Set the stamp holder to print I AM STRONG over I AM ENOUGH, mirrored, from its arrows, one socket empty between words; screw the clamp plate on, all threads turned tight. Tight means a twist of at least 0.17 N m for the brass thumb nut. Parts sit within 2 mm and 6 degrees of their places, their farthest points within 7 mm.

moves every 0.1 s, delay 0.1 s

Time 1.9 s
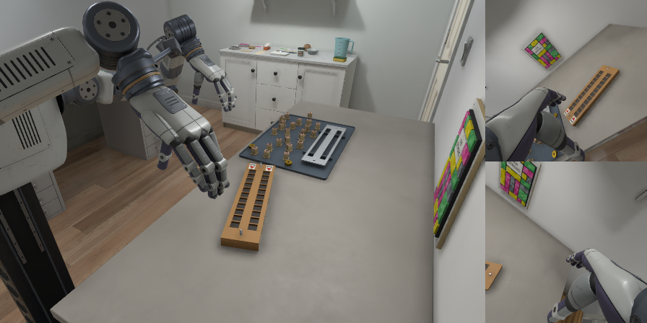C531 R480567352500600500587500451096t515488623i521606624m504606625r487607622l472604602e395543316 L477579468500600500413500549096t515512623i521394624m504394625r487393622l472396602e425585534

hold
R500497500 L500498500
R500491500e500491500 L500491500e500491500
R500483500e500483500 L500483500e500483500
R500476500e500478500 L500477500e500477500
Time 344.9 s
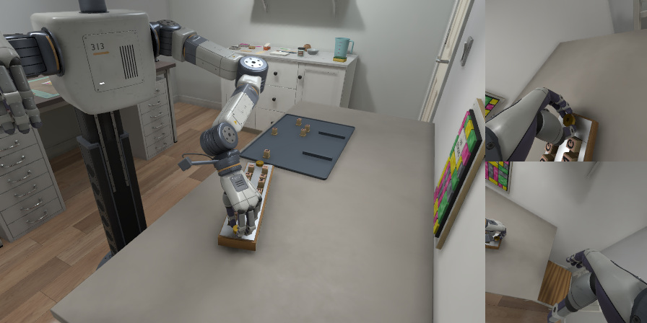C531 R414545362500600500573500431096t515488623i521606624m504606625r487607622l472604602e323536372 L499632392500600500443500582023t516473625i524435626m506435625r490460566l479461559e508564490

L499500499500462500500i500495500
L499500499500448500500t499500500i500499500m500499500e473509466
L499500499500442500500t500498500
L499499499500444500500t500492500i500507500m500505500
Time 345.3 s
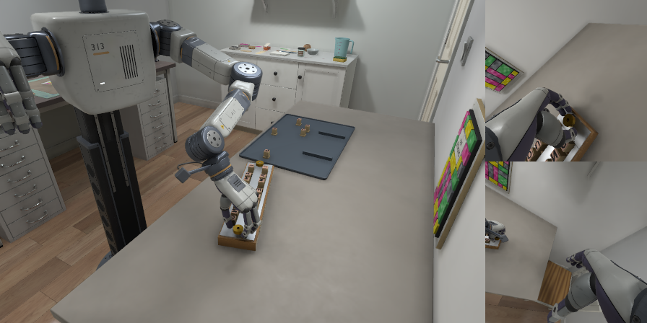C531 R414545362500600500573500431096t515488623i521606624m504606625r487607622l472604602e323537372 L499632392499600499406500535031t515476625i524431626m506430625r490460566l478461559e497568477

L499500500501463500500m500505500
L499500501501487499500t500494500i500506500m500505500
L500500501500512499500t500499499i500502499m500501499e509495506
L501500501500530500500t500493498i499504499m500503499r500500499
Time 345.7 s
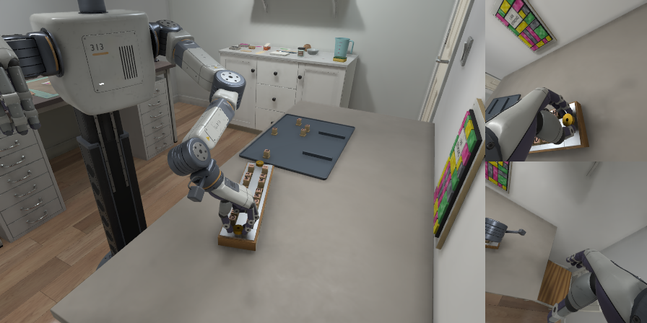C531 R414545362500600500573500431096t515488623i521606624m504606625r487607622l472604602e323536372 L498631391500600500400500496021t515471625i524436626m506434626r490460566l478461559e492569472

L501500501500545501500t501488496i499507498m500505498r500500497l501499498
L500500501500554500500t501484496i499508498m500506498e535491538
L500500501500554500500r500500497l501500497
L501500501500546500500t500485496m500506498r500500497l500500498
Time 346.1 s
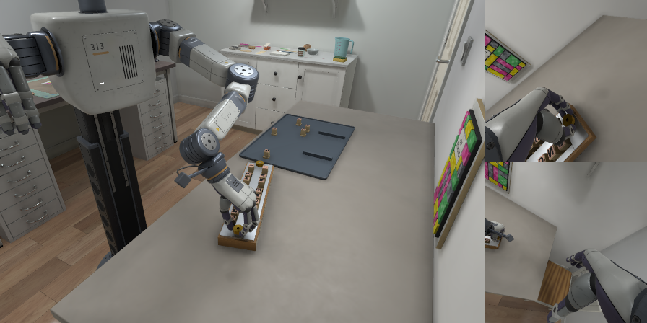C531 R414545362500600500573500431096t515488623i521606624m504606625r487607622l472604602e323537372 L498632392500600500420500559018t516470624i524437626m506435625r490460563l479460557e505565486

L501499500499528500500r500500497l500500498
Lr500500497l500500498
hold
L501500500500500500500r500499497l500499498
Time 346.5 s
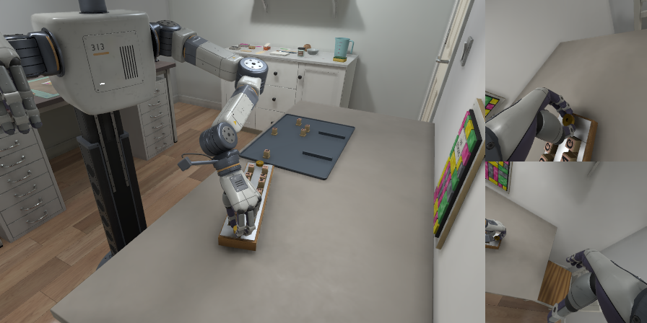C531 R414545362500600500573500431096t515488623i521606624m504606625r487607622l472604602e323537372 L498632392500600500444500583018t515469625i524437626m506435625r490460560l479460554e508565491

Lt501489497i499505498m500505498e501495500
L501500500500501500500t500496499i500502499m500502499r500500501l501500500
L501500500500500500500t500501500i500499500m500499500l500501501
L501500500500491500500t500503500i500497500m500497500
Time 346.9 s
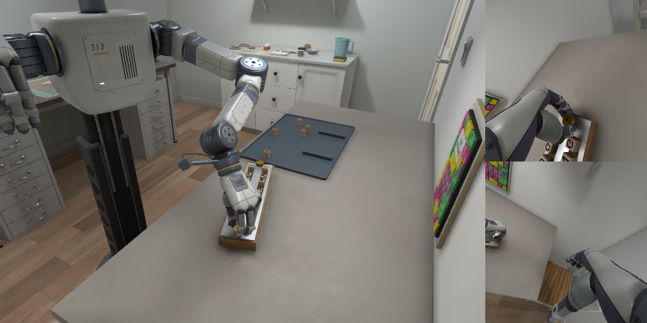C531 R414545362500600500573500431096t515488623i521606624m504606625r487607622l472604602e323536372 L498632392500600500444500583020t515470625i524437625m507435625r491460559l479460553e508564490

L500500500500479500500t500505500i500495500m500495500
L499500499500462500500t500506500i500493500m500495500r500500502l500500502
L499500498500448500500t500502500i500497500m500499500l501501503e472509465
L499501498500442500500m500502500r500500502
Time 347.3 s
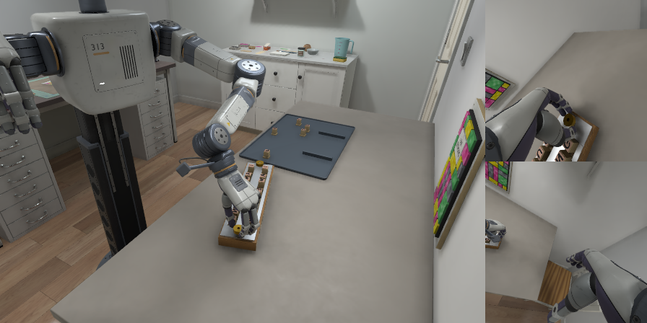C531 R414545362500600500573500431096t515488623i521606624m504606625r487607622l472604602e323536372 L499632392500600500416500554031t515476625i524430626m507429625r491460561l478460555e501567482

L499500499501444500500t500493500i500506500m500505500r499500505l500500504
L498501501501463500500m500505500
L499500501501488500500t500494500i500506500m500505500
L500500501500512500500t500494500i499506500m500501500e510496507
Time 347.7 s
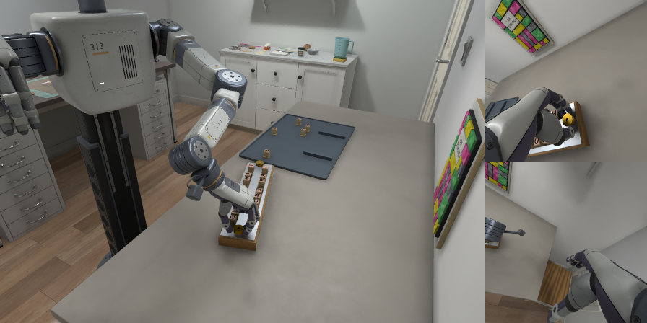C531 R413545361500600500573500431096t515488623i521606624m504606625r487607622l472604602e323536372 L498632391500600500400500493021t515470625i524435626m507433626r490460566l478461559e490570471

L500500501500531500500t500498499i499501499m500502499
L500500501500546500500t500493498i499503499m499504499r500500499l501500499
L500501501500554500500t500488496i499505498m499507498r500500497l501500497e535490538
L500500501500554500500t500485495i499507498m500507497
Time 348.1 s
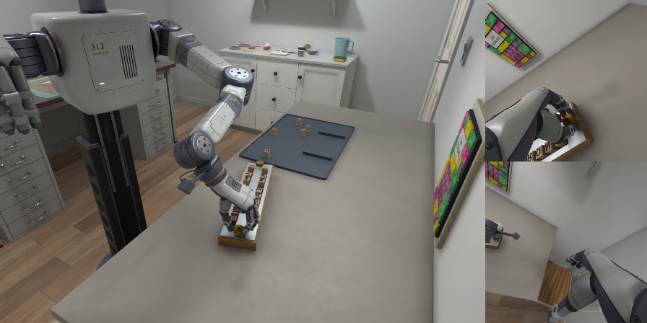C531 R414545362500600500573500431096t515488623i521606624m504606625r487607622l472604602e323536372 L498632391500600500409500541019t516469625i524437625m506434626r490460566l479461559e502567482

L501500501500547500500t500489497i499505499m500505498
L501500500499529500500t500497500i500501500m500501500r500500501l500500501
Lt500502500i500498500m500498500r500500502l500500502
L500500500500493500500t499504500i500496500m500496500e498499496
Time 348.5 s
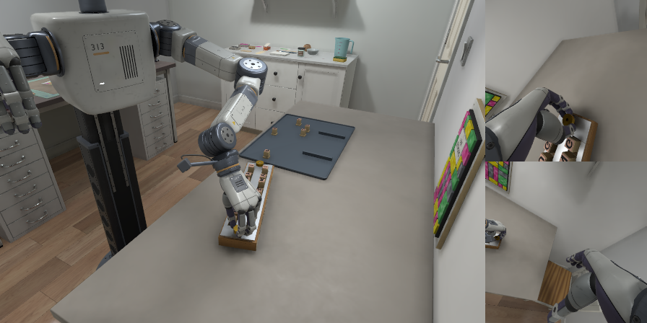C531 R414545362500600500573500431096t515488623i521606624m504606625r487607622l472604602e323536372 L498632392500600500444500583019t517470625i524437626m506434626r490460564l479461558e508565491

L500500500500479500500t499505500i500495500m500495500
L500500499500462500500t499506500i500494500m500495500r500500501
L500500499500449500500t499502500i500498500m500501500l500500501e473509465
L499500498500442500500m500502500
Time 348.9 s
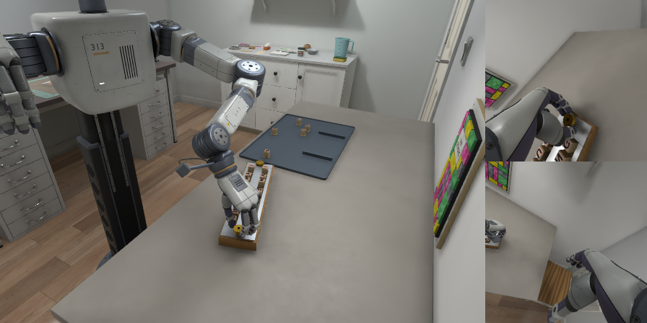C531 R414545362500600500573500431096t515488623i521606624m504606625r487607622l472604602e323536372 L499632392500600500416500554031t516475625i524430626m506429625r490460566l479461559e501567482

L499499498500443500500t499493500i500506500m500505500
L498500500501463500500m500505500
L499500501501488499500t500494500i500506500m500505500
L500500501500512500500t500494500i500506500m500501500e510494507
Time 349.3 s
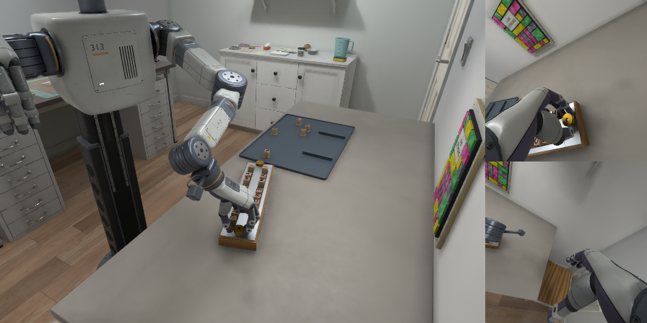C531 R413545361500600500573500431096t515488623i521606624m504606625r487607622l472604602e323537372 L498632391500600500400500493021t515470625i524435626m506432626r490460566l478461560e490570471

L500500501500530500500t500496499i500502499m500503499
L500500501500546500500t501491497i499504498m500506497r500499498l501500499
L500501501500555500500t501486495i499506498m500508497r500500497l501500497e535492539
L501500501500554500500t500485495i499507498r500500497
